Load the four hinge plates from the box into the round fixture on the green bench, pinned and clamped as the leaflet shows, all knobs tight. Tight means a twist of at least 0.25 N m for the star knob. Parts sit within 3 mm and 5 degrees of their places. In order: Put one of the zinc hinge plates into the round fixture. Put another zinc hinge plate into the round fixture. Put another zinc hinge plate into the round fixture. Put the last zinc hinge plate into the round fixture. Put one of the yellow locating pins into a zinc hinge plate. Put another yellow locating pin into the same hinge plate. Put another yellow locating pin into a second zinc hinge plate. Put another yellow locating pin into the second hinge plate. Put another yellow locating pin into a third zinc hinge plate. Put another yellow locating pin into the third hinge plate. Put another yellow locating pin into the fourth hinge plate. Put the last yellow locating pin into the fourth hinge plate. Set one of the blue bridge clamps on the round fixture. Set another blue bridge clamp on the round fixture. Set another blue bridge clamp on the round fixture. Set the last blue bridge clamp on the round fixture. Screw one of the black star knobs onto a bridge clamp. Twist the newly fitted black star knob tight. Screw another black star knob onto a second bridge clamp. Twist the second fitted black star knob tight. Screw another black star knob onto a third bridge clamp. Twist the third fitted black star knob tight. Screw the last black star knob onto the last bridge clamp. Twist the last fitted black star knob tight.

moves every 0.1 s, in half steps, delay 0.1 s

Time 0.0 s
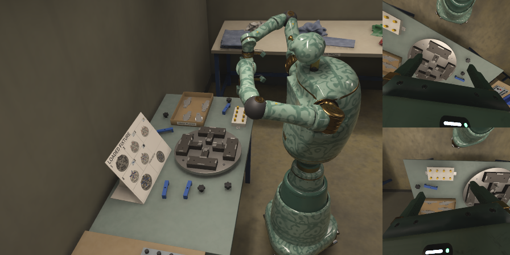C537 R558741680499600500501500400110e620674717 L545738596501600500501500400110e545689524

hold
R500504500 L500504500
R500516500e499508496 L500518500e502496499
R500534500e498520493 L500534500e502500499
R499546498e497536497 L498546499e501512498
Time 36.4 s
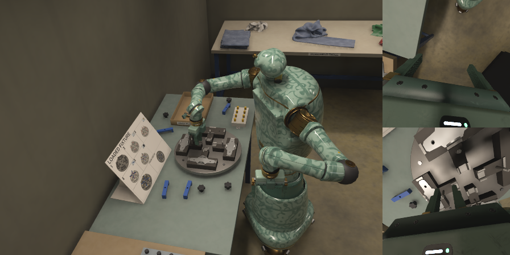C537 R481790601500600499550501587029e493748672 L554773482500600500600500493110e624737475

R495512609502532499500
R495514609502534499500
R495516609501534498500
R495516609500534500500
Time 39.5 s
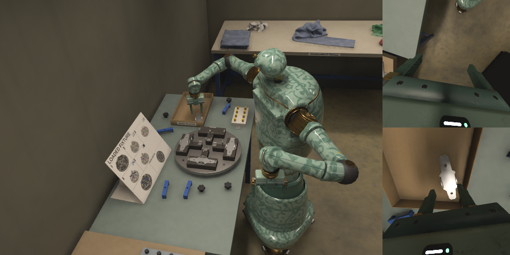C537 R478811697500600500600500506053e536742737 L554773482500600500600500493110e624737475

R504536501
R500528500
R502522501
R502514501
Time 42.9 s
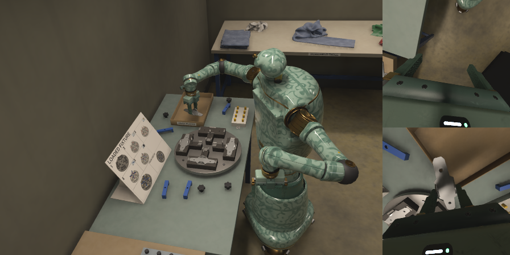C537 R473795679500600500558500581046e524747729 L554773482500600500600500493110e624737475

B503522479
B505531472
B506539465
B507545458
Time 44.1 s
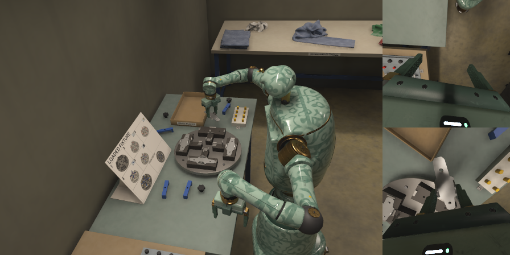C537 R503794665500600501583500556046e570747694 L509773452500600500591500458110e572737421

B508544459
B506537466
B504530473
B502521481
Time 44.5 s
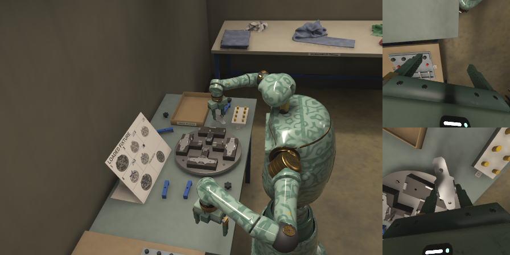C537 R512794658500600501589500545046e581747678 L491773445500600500585500447110e550737407

B501511490
hold
R501500502498500499500
hold
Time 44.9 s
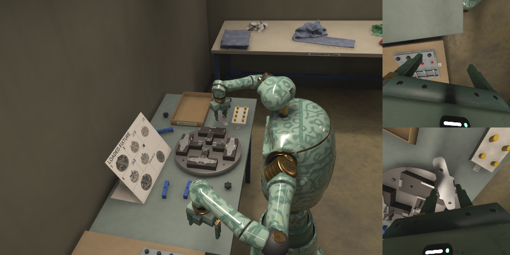C537 R515794655500600501591500541046e585747673 L486773444500600500583500444110e543737403

hold
R493496494500490500500
R486498490500478500500
R476496483500462500500
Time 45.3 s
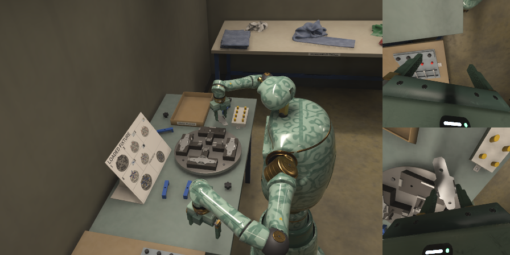C537 R514794655500600500590500544046e584747673 L487773444500600500583500444110e543737403

R468494474500448500500
R464496471500436500500
R462496471499430502500
R462496471499434502500
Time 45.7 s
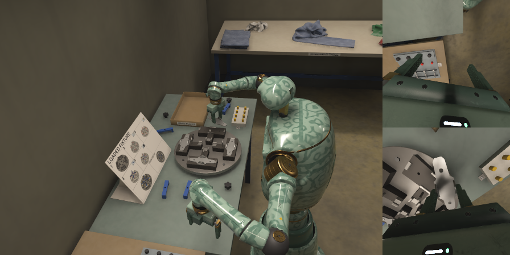C537 R508794650501600500567499574046e576748672 L487773444500600499583500444110e543737403

R466498472500440500500
R474502480500456500500
R483504487498472501500
R491502493498486501500
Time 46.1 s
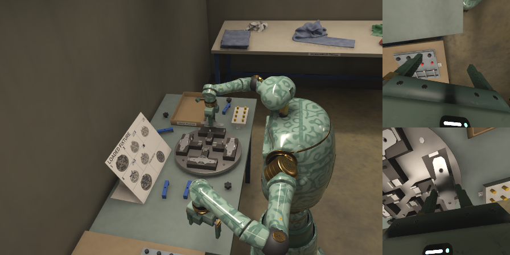C537 R501794644500600501530499595046e568748669 L486773444500600499583500444110e543737403

hold
hold
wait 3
R504498501
hold
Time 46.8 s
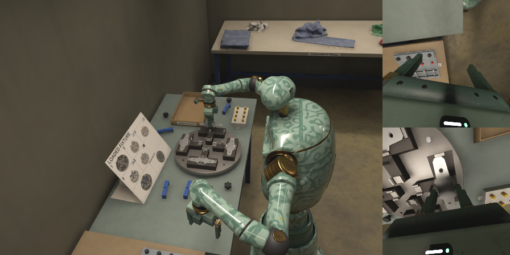C537 R499794644500600500524500597046e567748669 L487773444500600500583500444110e543737403

hold
hold
R502512499
R503526497
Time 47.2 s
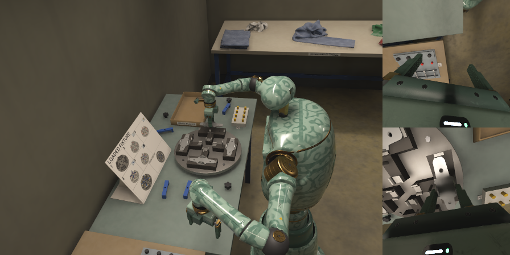C537 R500794644500600500524500597046e568748669 L487773444500600500583500444110e543737403

R505534497
R502534499501500502500
R502530501
R502524501
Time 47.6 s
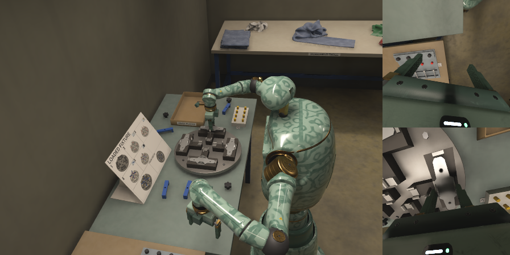C537 R500801643499600500524500597046e568751669 L486773444500600500583500444110e543737403

R502512501
R502504499
hold
hold
R502502499498500499514
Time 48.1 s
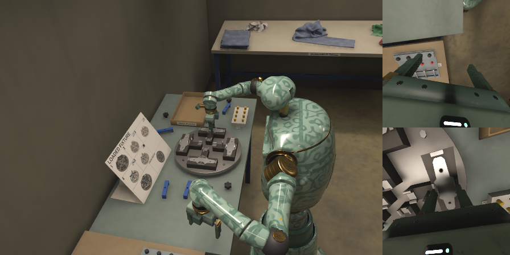C537 R500804644499600501524500597046e569752669 L487773444500600500583500444110e543737403

R502502499498500499508
hold
R499498498
R500484500
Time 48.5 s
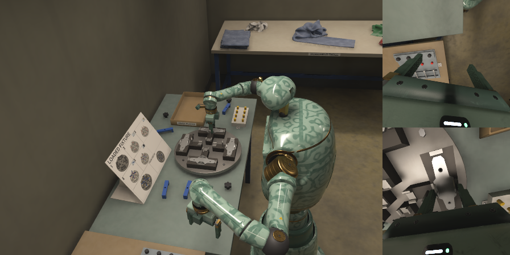C537 R500805643499600500524500597054e569753669 L487773444500600499583500444110e543737403

R499460502
R510450515
R529456544
R547472569501500498500
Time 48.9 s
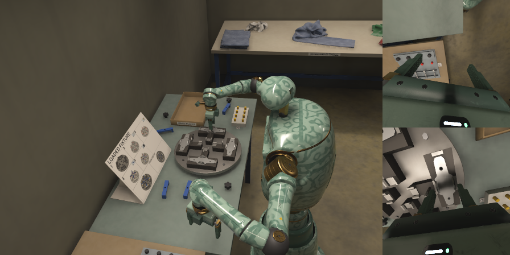C537 R501798645499600500524500597054e570750670 L486773444500600500583500444110e543737403

R558490583
R561502586
R561506588
R561508588
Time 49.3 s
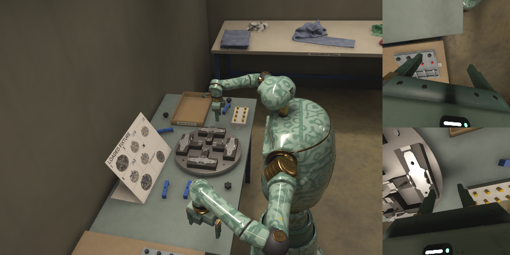C537 R512795661500600500524500597054e584744673 L487773444500600500583500444110e543737403

R561508588
R561510588
R561510588
R563512588
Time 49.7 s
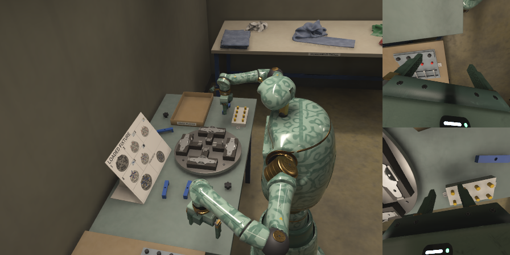C537 R525797680499600500524500597054e598740674 L487773444500600500583500444110e543737403

R563512588
R559512585
R557514580501500498500
R548512567502500499475
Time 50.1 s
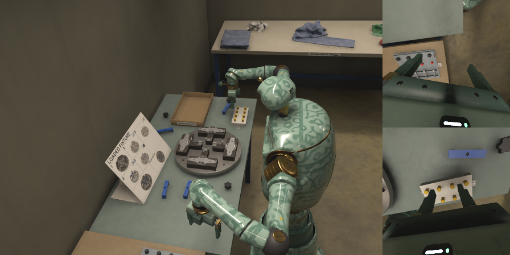C537 R538800699499600500524501597054e606736673 L487773444500600500583500444110e543737403

R533510547
R518508526
R507504510
hold
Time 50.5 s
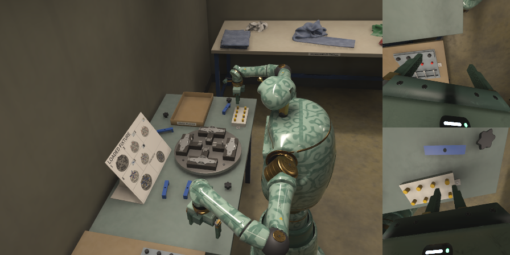C537 R546803710500600500524500597029e607735673 L487773444500600500583500444110e543737403

hold
hold
hold
R500514500
R498532499498500499500
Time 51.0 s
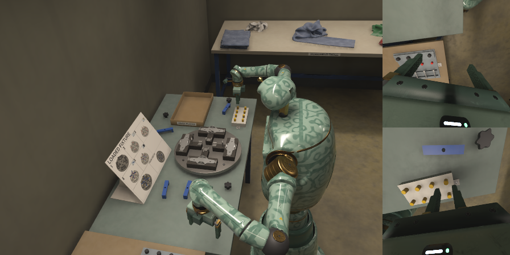C537 R546803710500600501524499597029e607735673 L487773444500600500583500444110e543737403

R496546499
R498550499
R500544500
R500532500
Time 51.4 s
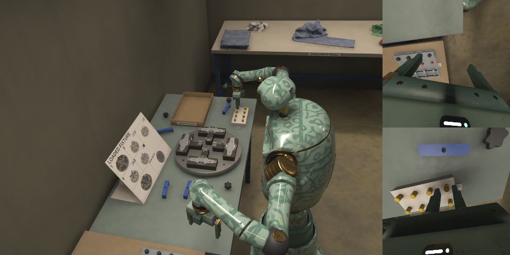C537 R545814710501600499524500597029e604738673 L486773444500600500583500444110e543737403

R500516500
hold
hold
R502498501500500500472
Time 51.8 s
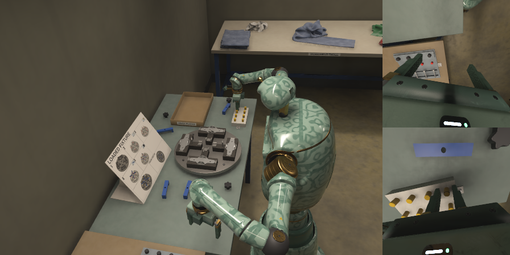C537 R545817710500600500524500597029e603739674 L487773444500600500583500444110e543737403

hold
hold
hold
R501494498
R500474500
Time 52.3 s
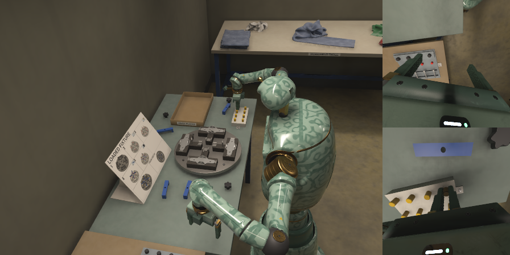C537 R545817710500600500524500597013e603739674 L487773444500600500583500444110e543737403

R495450495
R472440474
R446446450
R431460435
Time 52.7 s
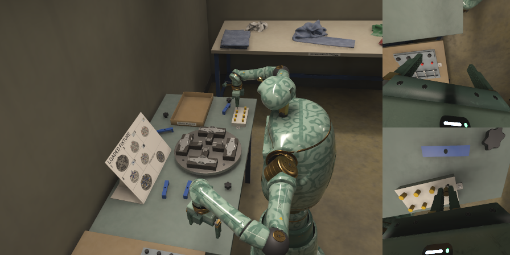C537 R543808708500600500524500597013e605737673 L487773444500600499583500444110e543737403

R426470430
R425476427
R425480427
R423482427e438516499
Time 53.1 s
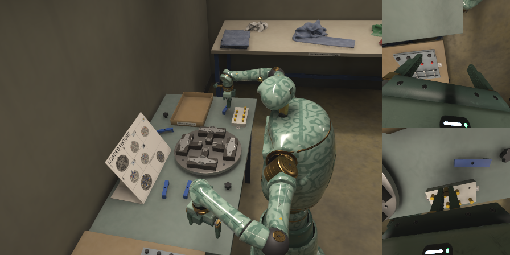C537 R528801693501600500524500597013e597741674 L487773444500600499583500444110e543737403

R423484427
R423484427
R423488425
R423488427
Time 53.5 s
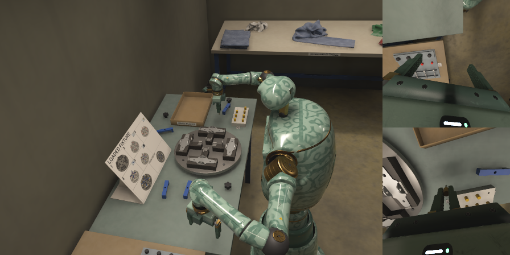C537 R511797677501600500524500597013e583744673 L487773444500600499583500444110e543737403

R423490427
R425490427
R423490425501500502500
R423492427
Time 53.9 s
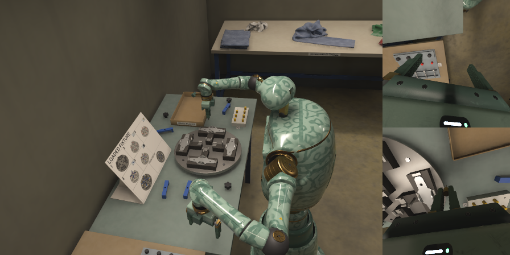C537 R494795661501600499524500597013e566747669 L487773444500600499583500444110e543737403

R425494427
R425496427
R425498427
R427502428
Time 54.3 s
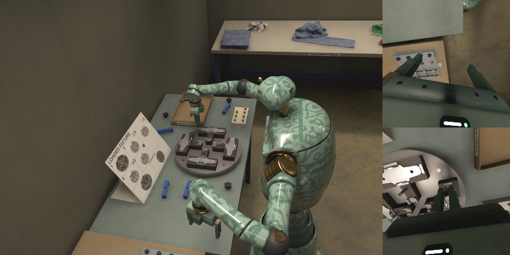C537 R478793645501600500524500597013e548747659 L486773444500600499583500444110e543737403

R431504433e434488440
R449510453
R468512472
R489510489
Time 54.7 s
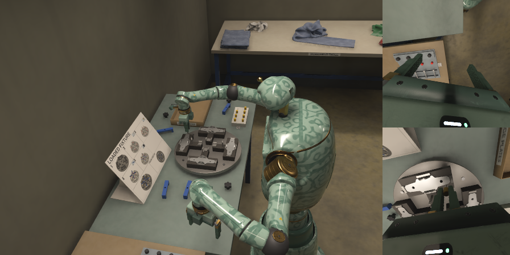C537 R463794631501600500524500597013e534746647 L486773444500600499583500444110e543737403

R499502498
hold
hold
R501508498499500502500
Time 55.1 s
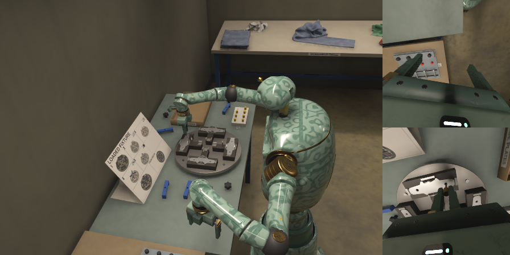C537 R462795630500600500524500597013e533746645 L487773444500600500583500444110e543737403

R501518496
R501522498499500502500
R500522500
R502528501
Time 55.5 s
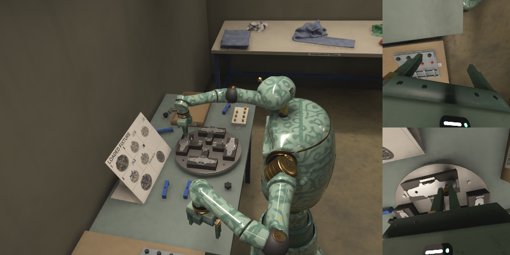C537 R462799629499600499524501597013e533748645 L487773444500600500583500444110e543737403

R502532501
R500522500
hold
hold
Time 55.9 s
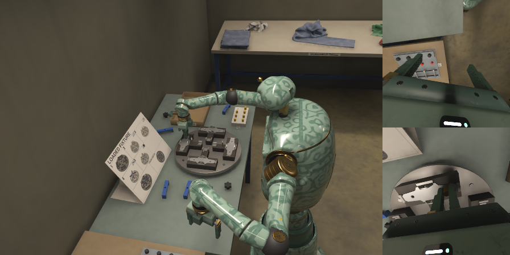C537 R462804630499600499524501597013e533751645 L487773444500600500583500444110e543737403

hold
R502500501500500500515
hold
hold
hold
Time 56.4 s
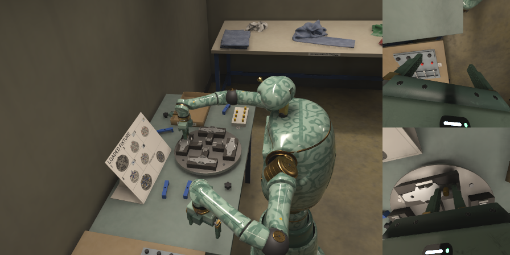C537 R462805630499600500524501597028e533751645 L486773444500600500583500444110e543737403

R502484501
R503462503
R522448517
R551450539
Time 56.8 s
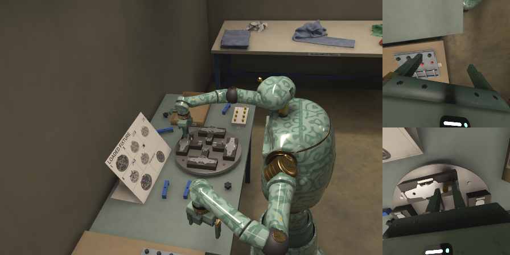C537 R462799630499600500524501597028e534749645 L486773444500600500583500444110e543737403

R575462560
R584478569
R588490570
R588496570499500498500
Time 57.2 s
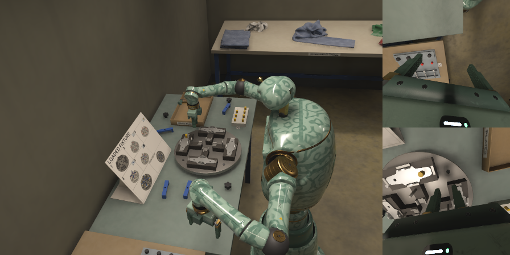C537 R478793643498600500524500597028e547746659 L487773444500600500583500444110e543737403

R590500571
R590502571
R590504571
R588506570
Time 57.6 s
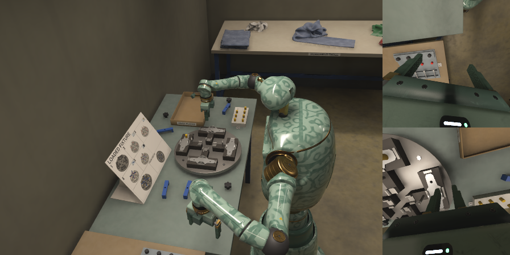C537 R497793658499600500524501597028e566744669 L487773444500600500583500444110e543737403

R589508568
R589510568
R588510570
R588510570501500498500
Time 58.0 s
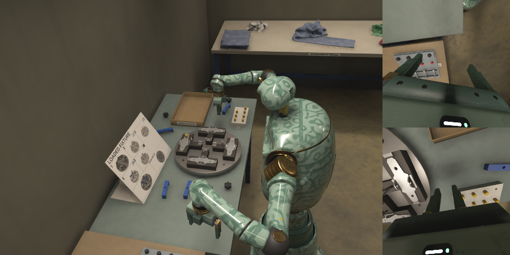C537 R516795673499600500524501597028e587741674 L487773444500600500583500444110e543737403

R586510570
R586512570
R586514570
R589514568501502498500
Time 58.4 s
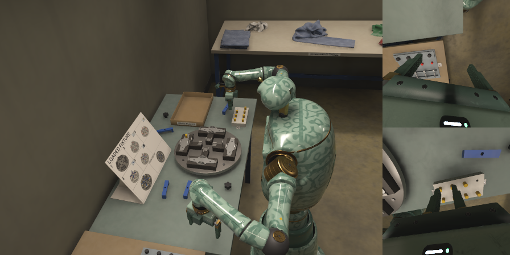C537 R534798688499600500524500597028e603737674 L487773444500600500583500444110e543737403

R585516567
R581516566
R570514555
R548512536
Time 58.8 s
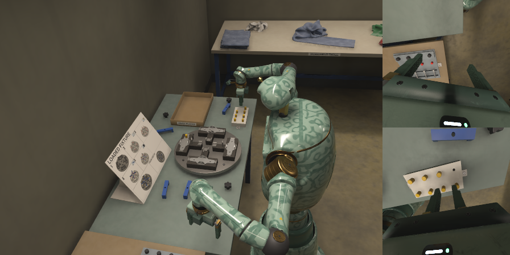C537 R552802703500600500525500597028e614732671 L487773444500600500583500444110e543737403

R528508520
R510502509
hold
hold
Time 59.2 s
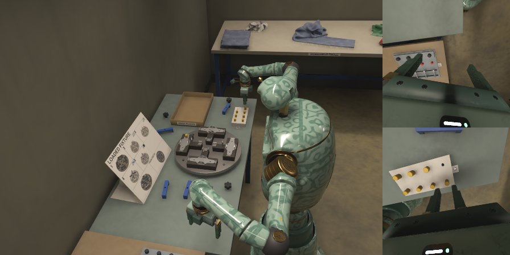C537 R557803707500600500525500597028e617730670 L487773444500600500583500444110e543737403

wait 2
R502516501
R501534502
R501546502
R502550501
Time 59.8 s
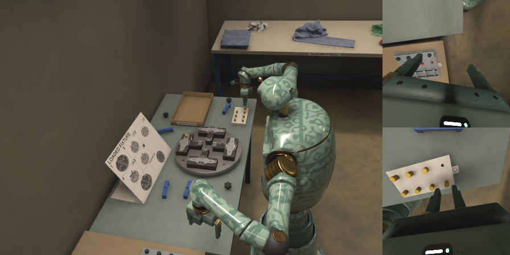C537 R557807707500600500525500597028e616731671 L487773444500600500583500444110e543737403

R504544499
R502532499
R500516500
hold
